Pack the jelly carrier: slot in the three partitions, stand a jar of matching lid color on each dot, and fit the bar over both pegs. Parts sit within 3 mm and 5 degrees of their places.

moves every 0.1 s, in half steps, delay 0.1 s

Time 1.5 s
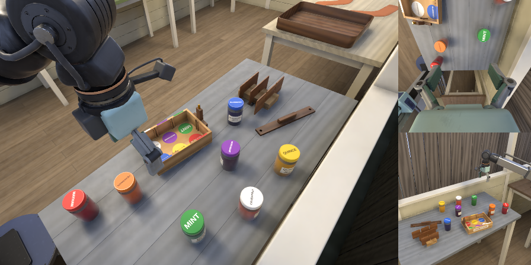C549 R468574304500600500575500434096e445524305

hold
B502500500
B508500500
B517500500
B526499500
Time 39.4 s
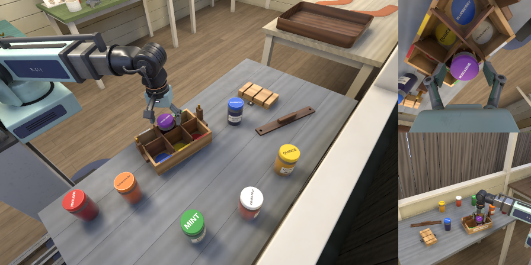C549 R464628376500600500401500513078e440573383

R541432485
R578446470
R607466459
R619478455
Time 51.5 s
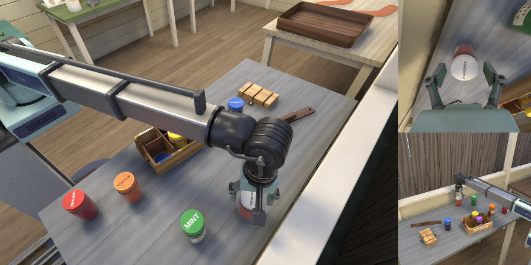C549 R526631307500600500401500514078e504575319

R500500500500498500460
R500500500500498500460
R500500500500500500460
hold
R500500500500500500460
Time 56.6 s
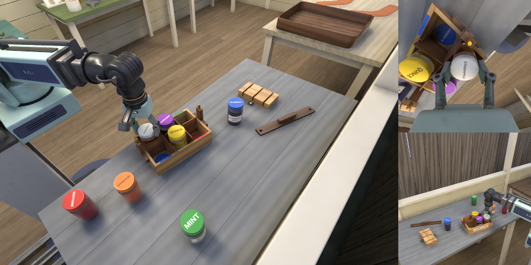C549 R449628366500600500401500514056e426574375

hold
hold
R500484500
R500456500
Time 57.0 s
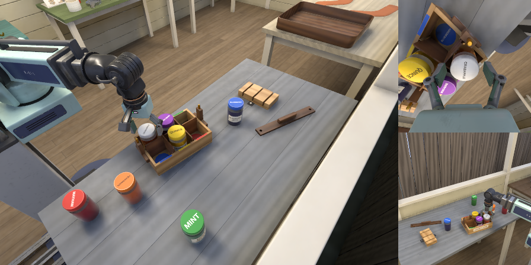C549 R449628366500600500401500514078e426574375

R489438483
R469438455
R449452427
R438470411
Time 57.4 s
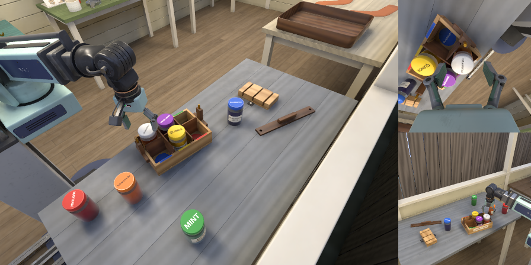C549 R445618359500600500401500514078e423566369

R434484403
R433490401
R433494401
R431496400
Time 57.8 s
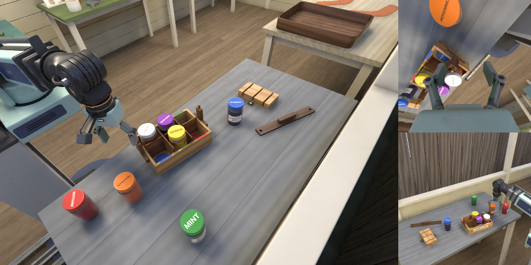C549 R433615342500600500401500514078e413564355

R431498400
R431500400
R433502401
R434506399
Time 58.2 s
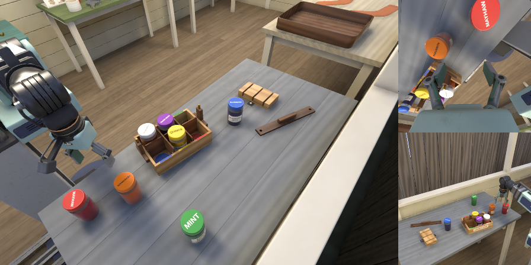C549 R421615324500600500401500514078e403564341

R437512406
R447522420
R462522445
R481514470
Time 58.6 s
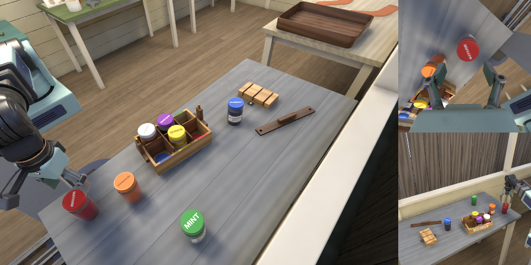C549 R411618309500600500401500514078e396566328

hold
hold
hold
R497528501
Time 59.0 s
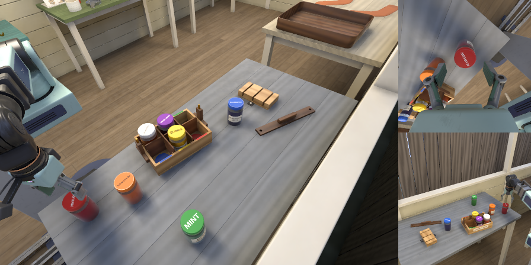C549 R410619308500600500401500514078e396566327

R497554501502500501500
R497566501
R498558499
R500536500
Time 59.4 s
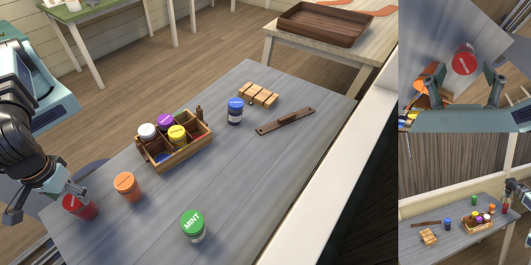C549 R410629308500600501401500514078e395574327

R500518500
hold
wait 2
R500500500500500500460
R500500500500500500460
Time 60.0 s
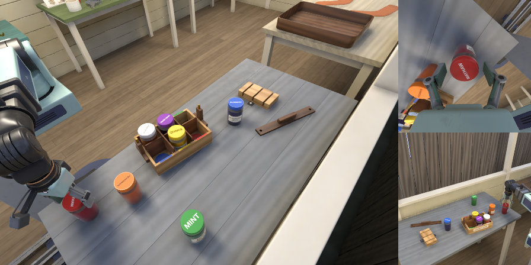C549 R410631308500600500401500514078e395576327

R500500500500500500460
R500500500500500500460
R500500500500500500490
R500500500500500500490
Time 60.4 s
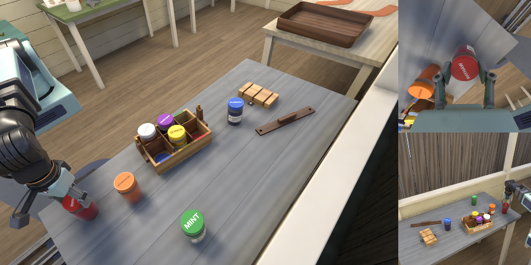C549 R410631308500600500401500514055e395576327

R500496500500500500490
R500472500
R504440501
R512406508
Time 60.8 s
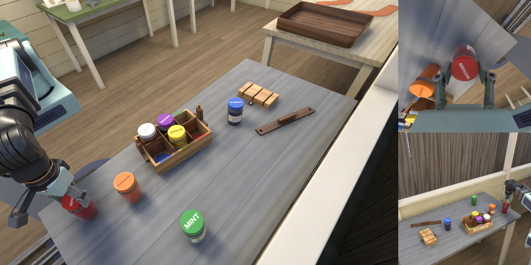C549 R410627308500600500401500514055e395573327

R523384519
R541382533
R558392547
R572412561
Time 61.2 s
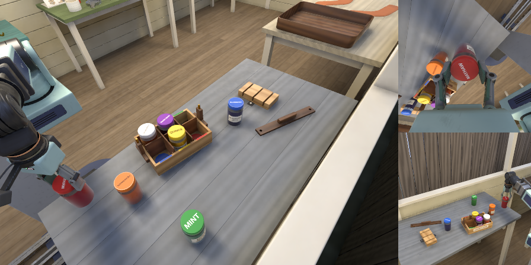C549 R416607313500600500401500514055e401556331

R583428571500500500500
R592446576
R599462581
R600474583
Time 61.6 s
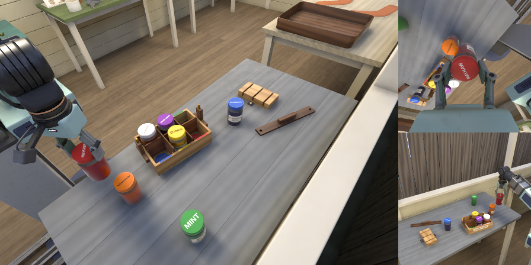C549 R432596326499600500401499514055e415547341

R602484584
R604490585
R604496585
R604498585
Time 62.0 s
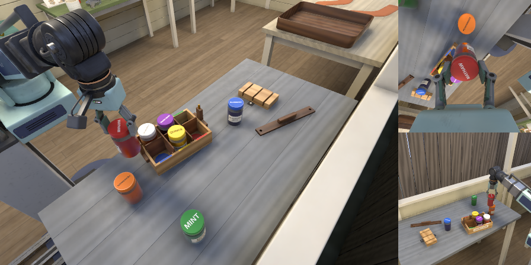C549 R451594341499600500401499514055e431545353

R603500587
R603500587
R604500585
R602500584
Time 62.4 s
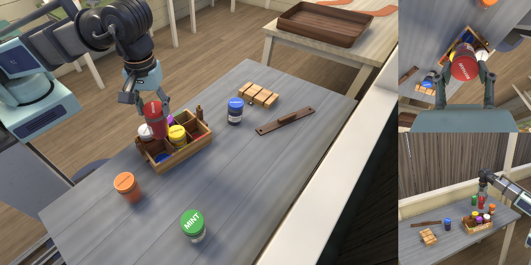C549 R469594357499600500401499514055e447545365

R602502584
R592506576
R579510565
R549508540
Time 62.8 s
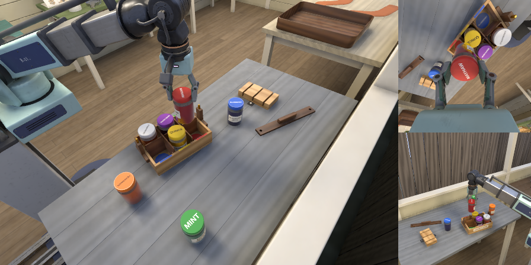C549 R486595370499600500401499514055e463546377

R523502519
hold
hold
hold
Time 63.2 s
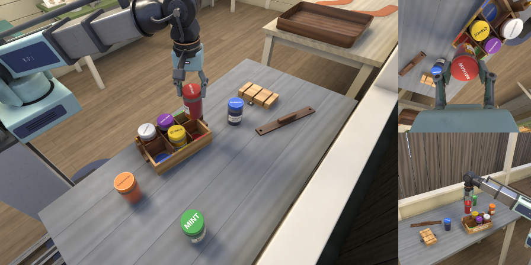C549 R489596373500600500401500514055e466546378

hold
hold
hold
R498498499
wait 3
R500524500
R500550500
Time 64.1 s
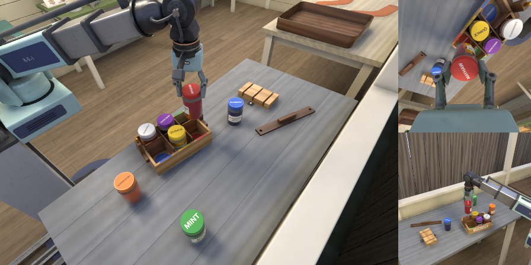C549 R489597373500600500401500514055e466547378

R499576502
R497586501
R497592501
R500592500
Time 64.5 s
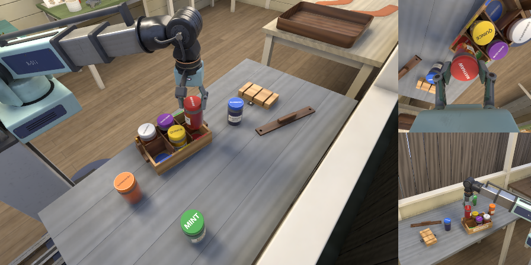C549 R489612373500600500401500514055e465560379

R500586500
R500574500
R498556499
R498536499
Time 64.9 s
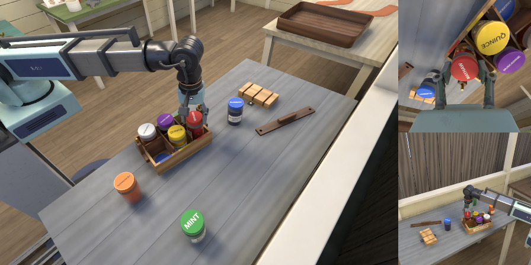C549 R489626373500600500401500514055e465572379

R500518500
R500506500
hold
hold
R500500500500500500522
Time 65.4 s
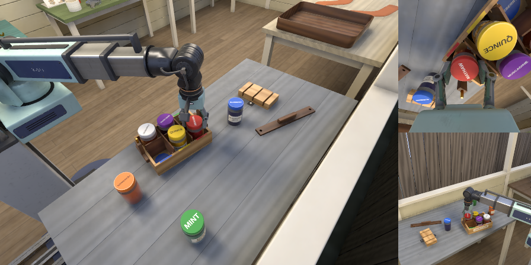C549 R489629373500600500401500514055e464574378

hold
hold
hold
R500482500
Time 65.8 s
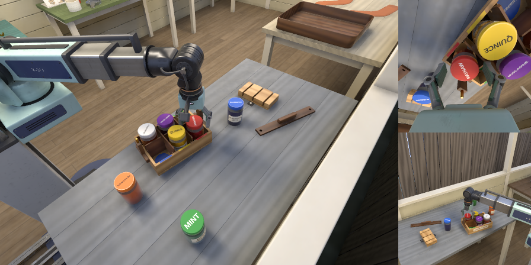C549 R489629373500600500401500514077e465574378

R502448501
R523430514500486500500
R557432537500464500500
R590454557500444500500
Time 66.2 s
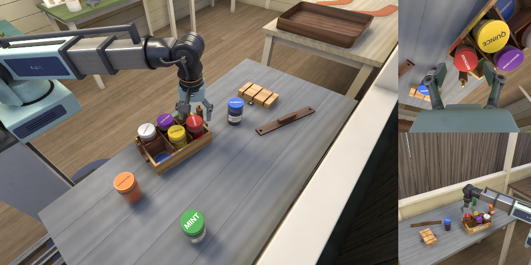C549 R492619375500600500400500505078e468566380

R608472567500434500500
R613488571500430500500
R617496572500430500500
R609508570500434500500
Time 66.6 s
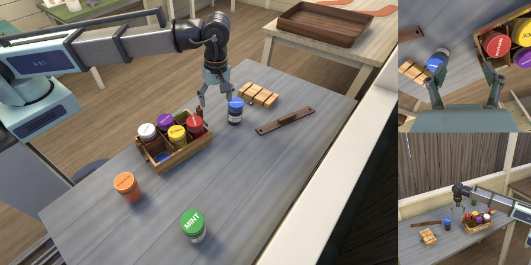C549 R512615387500600500407500464077e488562391

R594522558500444500500
R566524542501460498500
R535516523
R512506508
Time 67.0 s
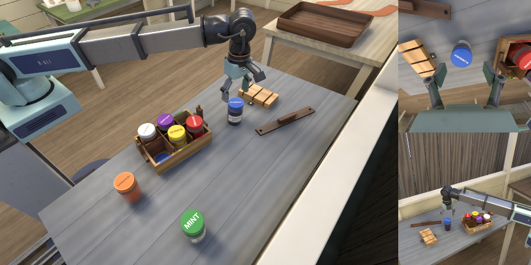C549 R525619396500600500420500440078e501565398

R502502501
hold
hold
R500528500
R500554500
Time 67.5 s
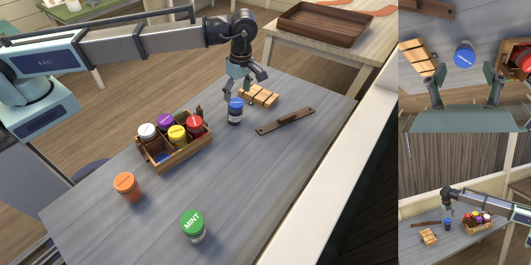C549 R526619396500600500420500440078e501566398

R498566499501500503500
R500556500
R500536500
hold
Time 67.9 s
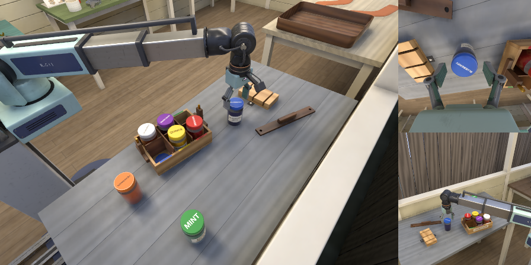C549 R526630396499600500420500440078e501575398

hold
hold
R500500500500500500460
R500500500500500500460
R500500500500500500460
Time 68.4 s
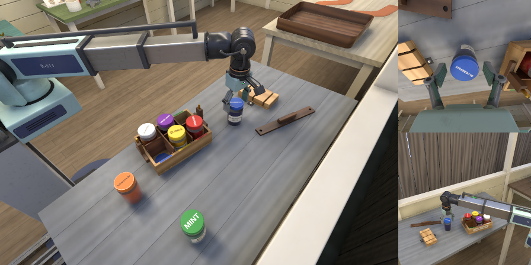C549 R526631396499600500420500440076e501575398

R500500500500500500460
R500500500500500500460
R500502500500500500490
R500496500500500500490
R498472499500498500490
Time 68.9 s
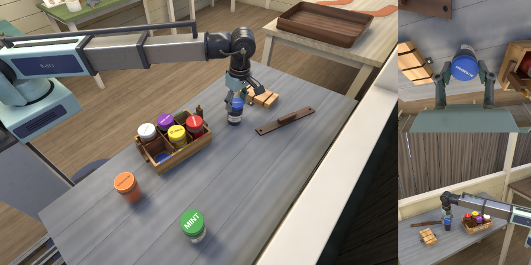C549 R526631396499600500420500440055e501575398

R496440499501494498500
R486404491501486498500
R474382483500476500500
R455382470500470500500
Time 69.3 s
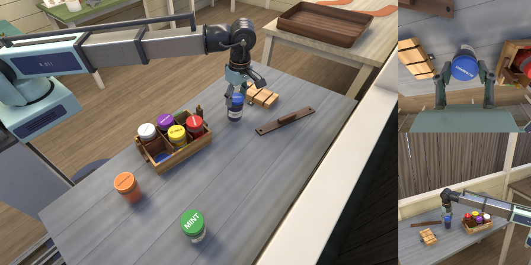C549 R524620395500600501424500436055e499563396

R439390458500468500500
R420410445500468500500
R407428438500466500500
R397448430498466499500
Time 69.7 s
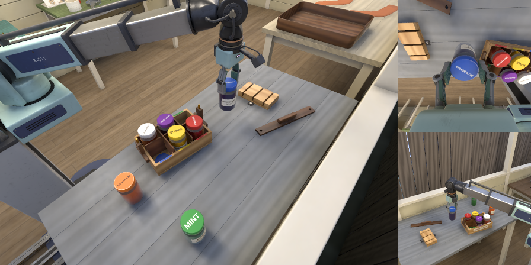C549 R513601387500600501438500422055e487549389

R394460427498466499500
R392474427499468502500
R391482424499468502500
R388490425499468502500
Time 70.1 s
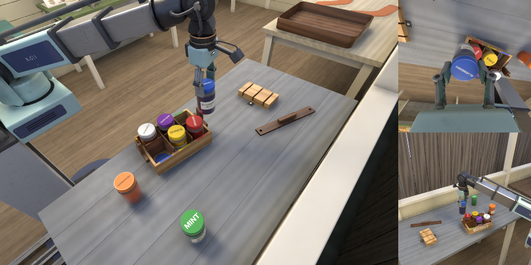C549 R494594374500600500455500410055e468544378

R389494423500466500500
R388498425500466500500
R390502426500468500500
R401508432498474499500
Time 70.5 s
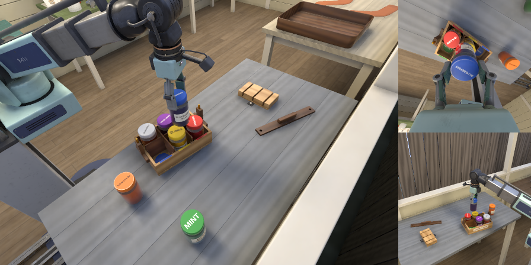C549 R474594361500600501475501403055e449545367

R417512441498480499500
R447508463
R474504483499494502500
hold
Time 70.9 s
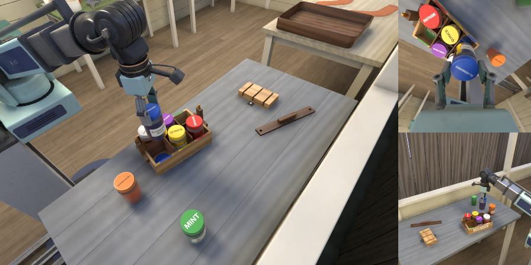C549 R461596351501600500486500401055e439547361

hold
hold
R501524503
R499550502
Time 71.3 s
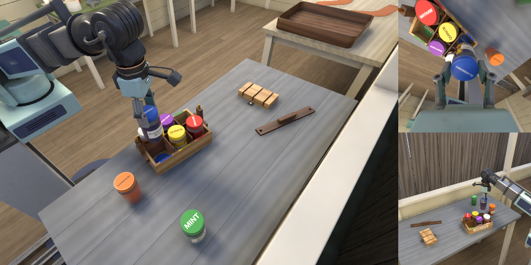C549 R460596351500600500487500401055e439548361

R499576502
R499586502
R500592500500502500500
R500592500
